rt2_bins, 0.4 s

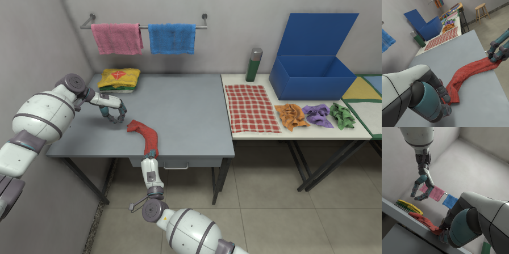R 581 185 801, 87 11 -47, 47 7 88, 0, tips 21 45 154, 31 64 155, 6 62 155. L 749 366 873, 0 1 -100, -42 91 1, 4, tips 21 -46 153, 30 -70 154, 6 -70 154. Base. Head 0 49. Camera 111 0 1542, 66 0 -75, 0 -100 0

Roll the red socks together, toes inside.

0 132 129 132 120 178 127 255 128 128 128 128 128 128 128 128 128 128 128 128 128 128 128 246 128 128 128 128 128 128 128 128 128 128 128 128 128 128
